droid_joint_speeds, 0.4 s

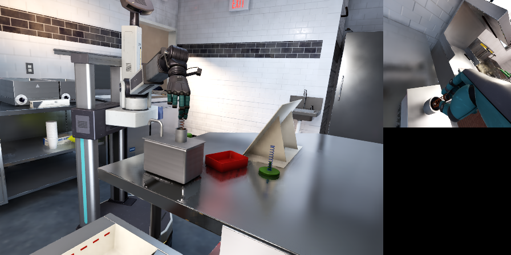R joints 50 105 158 -11 -69 17, 506 -566 1104, 0 0 -100, 40 -92 -1, 11, tips 15 35 121, 24 62 123, 6 60 122, -8 30 72, -17 31 64. Torso joints 644. Base. Camera 719 -1346 1241, -22 95 -22, 97 23 6

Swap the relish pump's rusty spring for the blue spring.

[0.00, 0.16, 0.032, 0.01, -0.16, -0.03, 1.00, 0.000, 0.000, 0.000, 0.000, -0.003, 0.001, 0.000, 0.000, 0.000, 0.001, -0.001, -0.009, 0.002, 0.001, -0.005, 0.000, 0.000, 0.000, 0.000]
